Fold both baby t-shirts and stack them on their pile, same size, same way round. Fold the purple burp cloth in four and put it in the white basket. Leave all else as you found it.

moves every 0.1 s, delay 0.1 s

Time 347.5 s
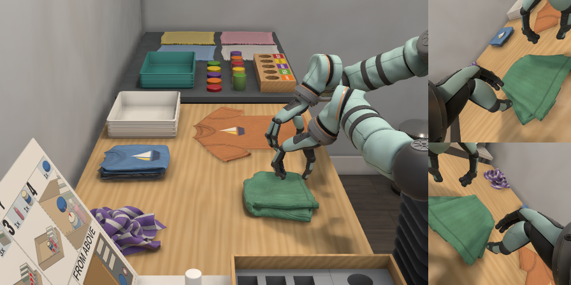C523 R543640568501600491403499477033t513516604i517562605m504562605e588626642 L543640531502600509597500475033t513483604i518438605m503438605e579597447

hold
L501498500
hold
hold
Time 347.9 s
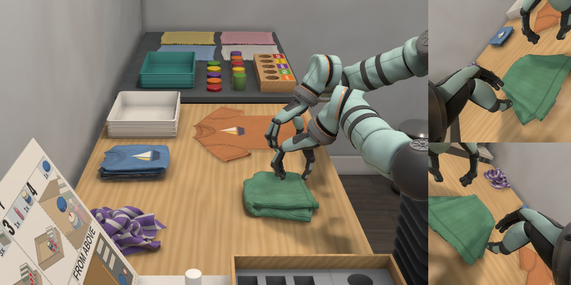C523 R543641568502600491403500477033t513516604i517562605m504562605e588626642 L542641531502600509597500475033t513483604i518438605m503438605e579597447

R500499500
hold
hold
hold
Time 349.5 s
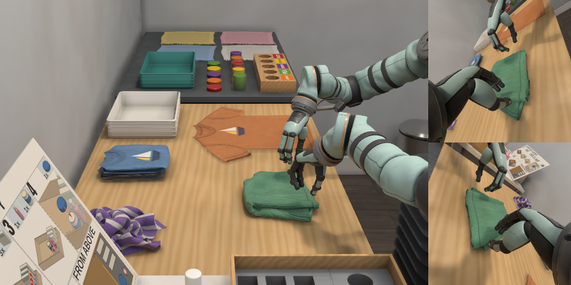C523 R548650571497600491437492423025t513520604i517558605m504558605e601632651 L551650532498600508562508422026t513479604i518441605m503441606e586603439

R506507503500483503500 L508507501500516502500
R506507503500484503500 L508507501500515502500
R505508502499486502500 L507508501500514502500
R504509501498488501500 L505509501500513501500
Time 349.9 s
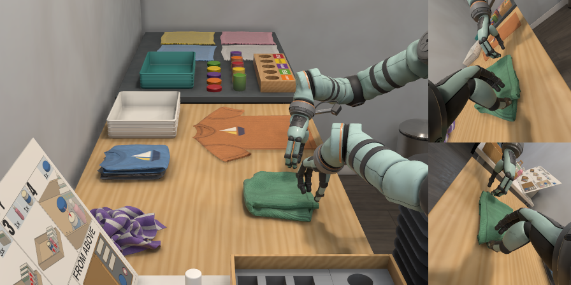C523 R550653573495599490458489410026t513520604i517559605m504558606e603633653 L554653532496600508541509409026t513480604i518441605m503441606e587603438

R504510500498489501500 L503509501501512500500
R503510500498489501500 L503509501501510500500
R502509501499493500500 L503509500501506500500
R502508501 L502507500
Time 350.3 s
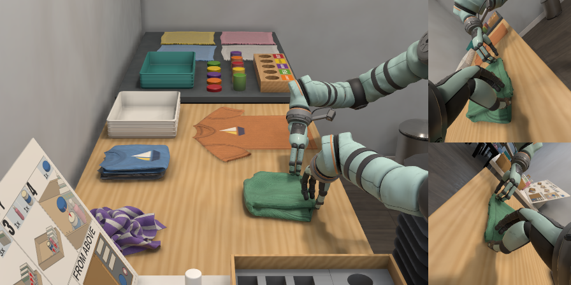C523 R551658573496599486473486405026t513520604i517559605m504558606e605635653 L555658533497599510526510404026t513480604i518441605m503441606e587605438

R502507500 L501507500
R501506500 L501506500
R501504500 L501503500
hold
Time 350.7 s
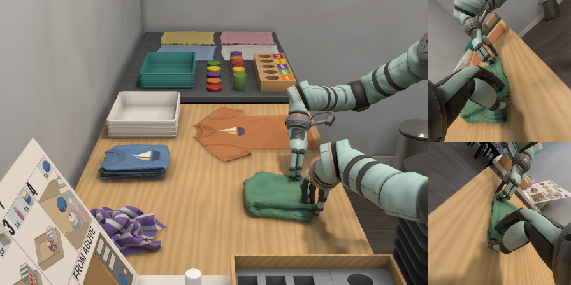C523 R551662573496599487474486405026t513520604i517559605m504558605e607636652 L555661533498599511525511404026t513480604i518441605m503441606e588607439

hold
hold
Rm500501499
Lm500500499
hold
hold
Rm499500501 L501499500
hold
Lm500500501
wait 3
R500499499t500501500i500499500m501498500 L500499501t500498500i500502500m500502500
Rt500503500i500498500m501499500e499504496 Lt500496500
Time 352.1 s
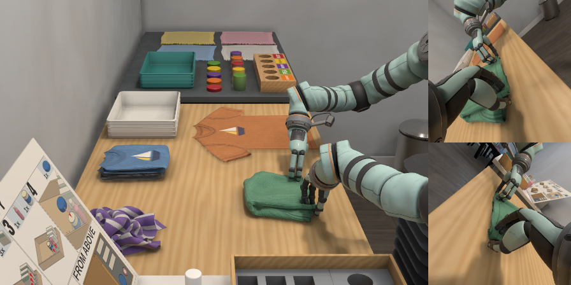C523 R552662573496599487474486405026t513520604i517559605m503559605e607637652 L555662532498599511525511404026t513480604i518441605m503442605e588607439

R500499499t501514497i500491498m501496499 L500499501t501485496i500509497m500505498
Rt500503500i500497500m500496500 Lt500497500i500504500m500504500
R499498500t500502501i500497501 L500499500t500498501i500503501m500504501
Rt500499502i500499501m500496501 L500499500m500503501
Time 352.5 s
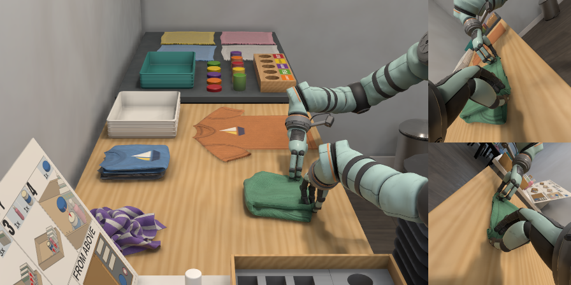C523 R551662572496599487474486405013t513528603i517553604m504555605e607638651 L555662533498599511525511404011t513471603i518448604m503445604e588608439

R500499499t500501501i500496500m500496500 L500499501t500498501i500504501m500505500
R500499499t500504500i500495500m500495500 L500499501t500496500i500505500m500506500
Rt500505500i500495500m500495500 L500499501t500494500i500506500m500506500
R500499499t500505500i500495500m500495500 Lt500494500i500507500m500506500
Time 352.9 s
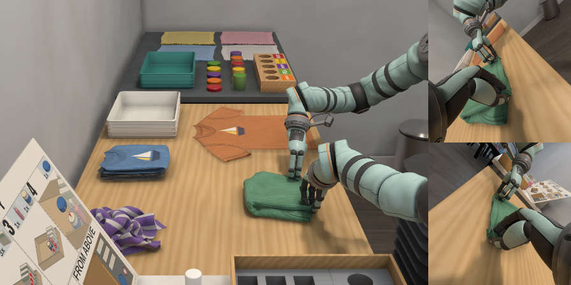C523 R551662572496599487474486405011t513527605i517551605m504552605e606638651 L554662533498599511525511404009t513472605i518450606m503449606e587608440

Rt500505500i500494500m500495500 L500499500t500495500i500507500m500507499
Rt500505500i500494500m500495500 Lt500494500i500508498m500507499
Rt500505500i500493499m500495500 Lt500492499i500508498m500508499
R500498500t500506500i500492498m500494500 Lt501494498m500504498
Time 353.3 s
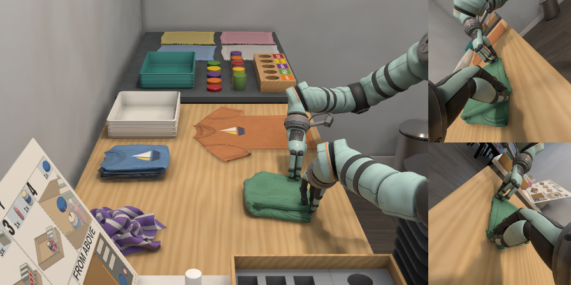C523 R551662572496599487474486405001t513532605i518547606m504546606e606638651 L554661533498599511525511404002t512469606i518455606m503454607e587608440

R499495500t500508499m500494499 L500496500t502479492i498514495m501508496
R498492500t500510498m500497499 L498493499t504465484i497521490m501513493
R498490500t502521492i498485494m500495497 L498491499t506458477i496526486m501515492
R497489500t504535483i496476487m501490494 L498490500i496526485
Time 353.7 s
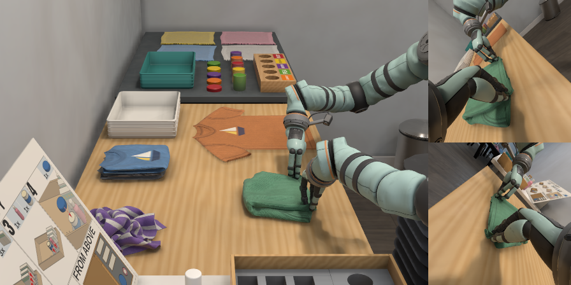C523 R550661572496599487474486405000t512533606i518545606m504540605e605637651 L553660533498599511525511404000t512469606i518457606m504457606e587607440

R495487500t506541477i495472484m501488493 L495487500
R493485500 L493484500
R492484500t506531481 L492483500m501514492
R492484500t506530481 L492485500
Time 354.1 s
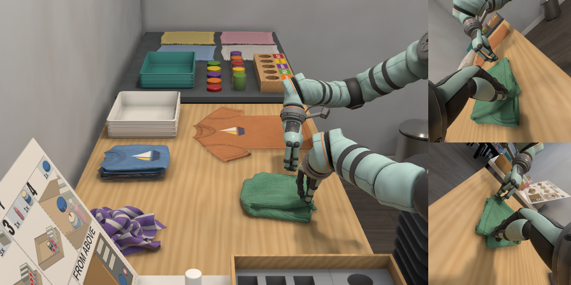C523 R547656572496599487474486404000t512544603i518538604m503539604e602634651 L551655533498599510525511404000t510466605i518461605m503457606e586604440

R496489500 L496490500
Rt501492502i499503501m500503501
hold
Rm500503501
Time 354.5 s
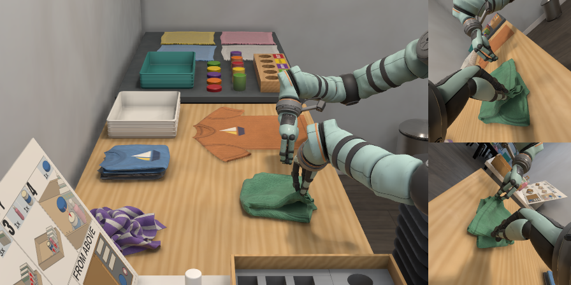C523 R545652572497599487474486405000t512544603i518540605m503539604e599631651 L548651533498599510525511404000t509466605i518461605m503457606e585601440

Rt502502498i499495498m500500499
Rt501502498i500495499
Rt500500499i501497499m500501500
Rt500496500i501500500m500501501
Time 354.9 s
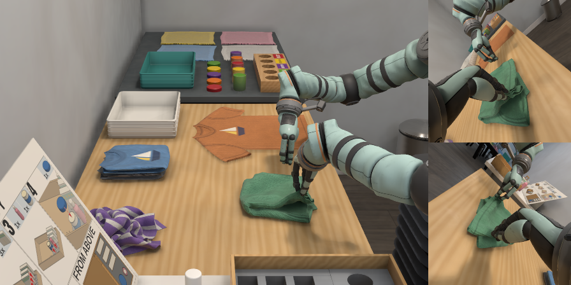C523 R545652572496599487474486405000t512543602i518541605m503540604e599631651 L549651533498599510525511404000t509466605i518461605m503457606e585601440

Rt499495501i501502501m500502502
Rt499496500
Rt498497500i501501500m499502501
hold
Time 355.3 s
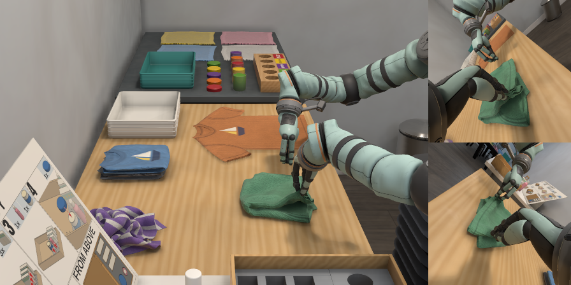C523 R545652572496599487474486405000t512541602i520541605m503539605e599631651 L549651533498599510525511404000t509466605i518461605m503457606e585601440

hold
Rt498497500
hold
Ri501501501
R502499500500499500500i501502501
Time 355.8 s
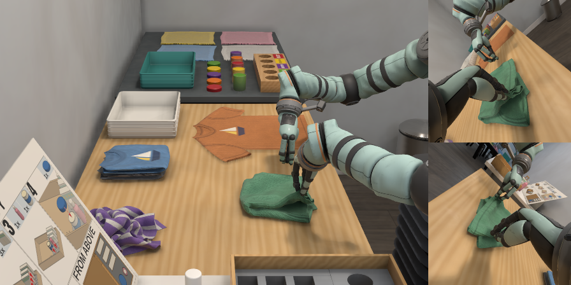C523 R545652572496599487474486405000t512541601i520541605m503539604e599631651 L549651533498599510525511404000t509466605i518461605m503457606e585601440

R506501498500496500500t497493501i501504501m499505501
R509503495501492500500t497485502i501511503m499511502
R511504494502490500500t497480502i501515503m500516503
R512504494502490500500t499485502i500513502m500513501
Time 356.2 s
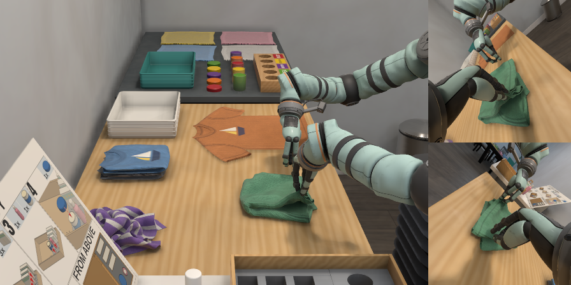C523 R547653571498599487482487403002t510532602i522548607m502546605e599631651 L549651533498599510525511404000t509467605i518461604m503457606e585601440

R512504495501490500500t501492501i499509500m501507500
R511504495501491500500t501500501i498500499m501501499
R508504497501495499500t501496500i498503498m501504499
R505505499t501496500i498503498m501505499
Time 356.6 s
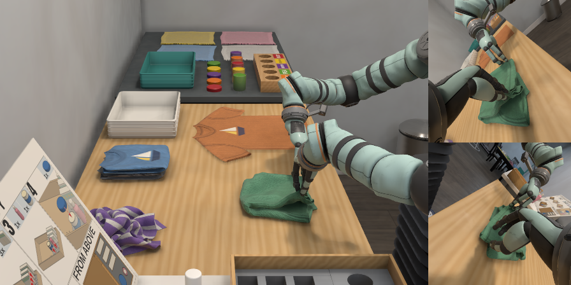C523 R552655569499599489495489401021t510522603i521557608m503555606e598632649 L549651533498599510525511404000t509467605i518461604m503457606e585601440

R503506500t501496501m500504500
R503505500i499502499
R502504500t501500501
R501504500t502501501i499499500
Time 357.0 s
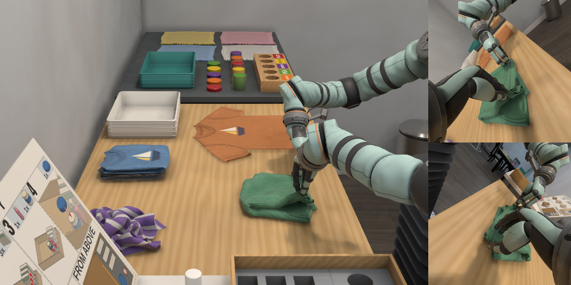C523 R553658568500599489495489401029t511518604i519560606m503560605e599633649 L549651533498599510525511404000t509467605i518461604m503457606e585601440

R501505500
R501505500
R501504500e503506496
R501504500
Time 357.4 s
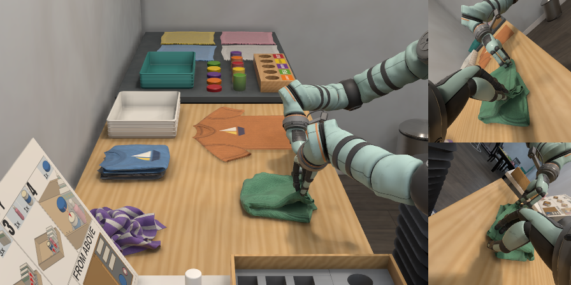C523 R553661569500599489495489401028t513519605i518559606m503560605e600634649 L549651533498599510525511404000t509467605i518461604m503457606e585601440

R501504500
R501504500
Rm501500500
hold
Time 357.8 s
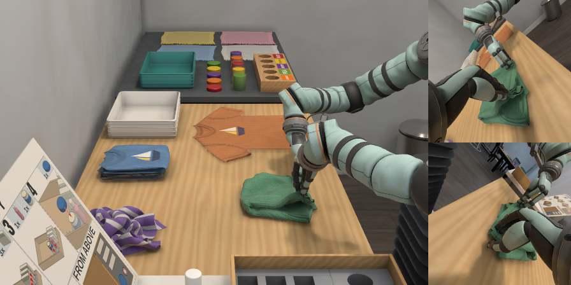C523 R553662568500599489495489401028t513519605i518559606m503559605e601636648 L549651533498599510525511404000t509467605i518461604m503457606e585601440

hold
Rt500502500i500498500
R501501499t500504499i500497499m500499500 Lt509460478
Rt500510498i499493498m500497499 Li497521487
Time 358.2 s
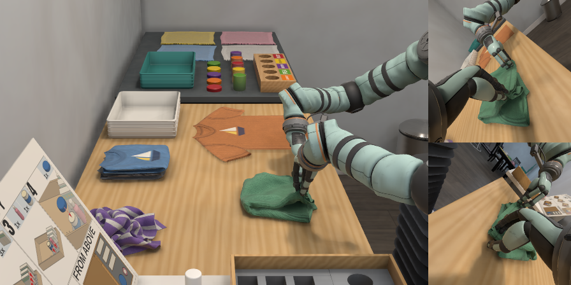C523 R553662568500599490495490401027t513519605i518558606m504559605e601636648 L549651533498599510525511404000t509466605i518461604m503456606e585601441

R501501498t501520494i499487496m500494498
R501500498t502521493i499487496m500493498
Rt503524489i500485494m500491497
R501499499t503521489i500485494m500491497
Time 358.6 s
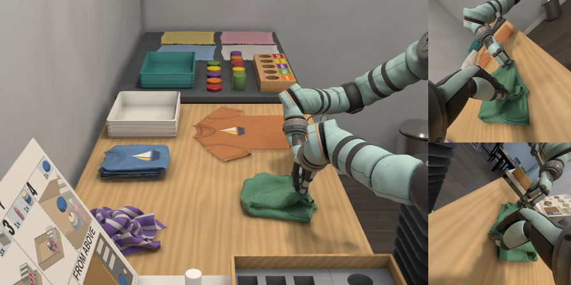C523 R553663568500599489495489401003t514535601i517548603m504554603e601636647 L549651533498599510525511404000t508465605i518462604m503455607e585601441

R501499499t503520489
R501499498t503520489i498484493m500492498
Rt502521489i496483493m500491498
R501499499t502522488
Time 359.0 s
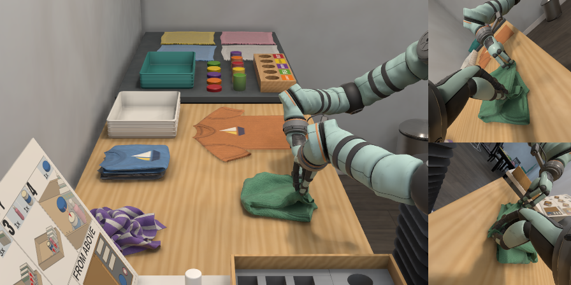C523 R553663567500599489495489401000t515537600i522548603m504551603e600636647 L549651533498599510525511404000t508465605i518462604m503455607e585601440

R501499498t502523488i495482492m500491497
Rt504523487i500479490m501491496
Rt505524487i500479490
Rm501491496
Rt504524486
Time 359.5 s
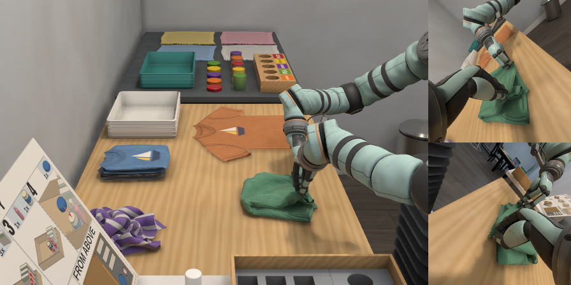C523 R553663566500599489495489401000t513537601i518549605m504549603e600636646 L549651533498599510525511404000t508465605i518462604m503455607e585601441

Ri498478489m500490496
R501499500t504525486
hold
hold
Rm500489495
Rt504526485i497477489
hold
hold
Ri497477488
Rt504527484
Li497521487
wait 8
R498493500 L500498500
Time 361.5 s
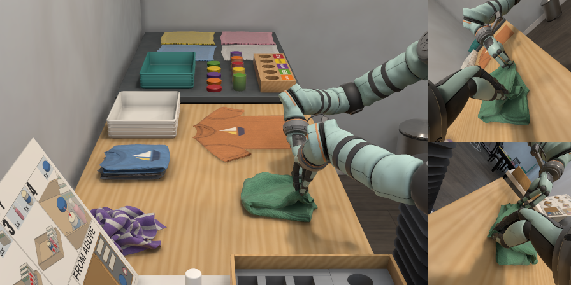C523 R553663566500599489495489401000t513537602i519548605m503548604e600636646 L549651533498599510525511404000t508465605i518462604m503455607e585601441

R496487500501502500500 L499497500499500500500
R495484501m501489495 L499496500
R495484501500502501500 L499497500
R495484500500503501500 L499497500499500500500
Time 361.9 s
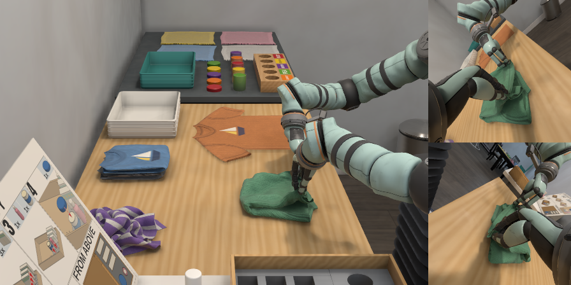C523 R551658567500600490493490401000t514537602i519548605m504548605e598634647 L548650533498600510525510404000t508465605i518462604m503455607e584601441

R495484500501503500500 L500496501
R495484501 L500496501
R494485501500502500500 L498496500
R492483500501503500500 L494491500499499500500
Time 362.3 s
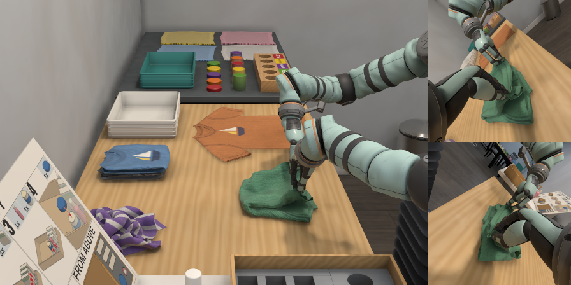C523 R548652567499600491490491401000t514537602i519548605m504548605e595629647 L547650534498600509525509404000t508465605i518462604m503455607e584600441

R490482500501503500500 L491486500
R488482500501504500500 L490483499499499500500
R488483500501504500500 L489483499499498500500
R489483500501503500500 L489483500499498500500
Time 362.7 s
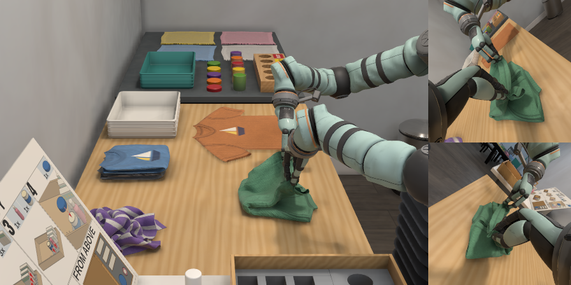C523 R543644567499600493484493401000t514537602i519548605m504548605e590624647 L543644533498600507527507404000t508465605i518462604m503455607e582597443

R489482500501503500500 L489483500499498500500
R488482500501504500500e490491493 L489483500499498500500
R488482500501504500500i497477488 L489483500499498500500
R486483499502504500500 L486484499498498500500
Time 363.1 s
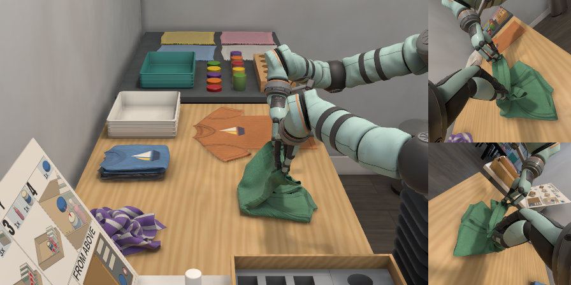C523 R538637567499600494479494402000t514537602i519548605m504548605e586619645 L537637533498600506530506405000t508465605i518462604m503455607e580593445

R483485500502504500500 L484485499498497499500
R482486500502505500500 L482485500498497499500
R482485500502505500500 L482485500498497500500
R483485500502505500500 L483486500498496500500
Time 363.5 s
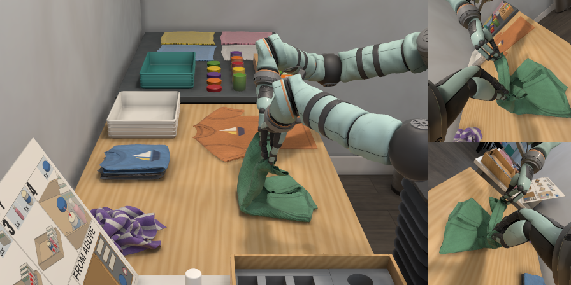C523 R530631567500600497473497404000t513537602i519548605m504548605e581613642 L529631533500600503533503406000t508465605i518462604m503454607e577589448

R485486499502504500500 L484486499498497500500
R491491499 L490490499498498500500
R498496500501501501500 L498496500
R501498501
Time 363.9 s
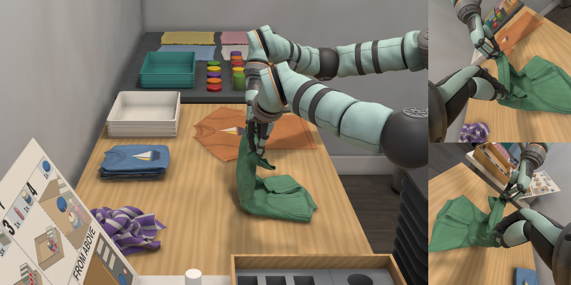C523 R524627567500600500469500405000t513537602i519548605m504548605e578608638 L523627533500600500537500407000t508464605i518462604m503454607e575586453

hold
hold
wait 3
B502500500
B511500500
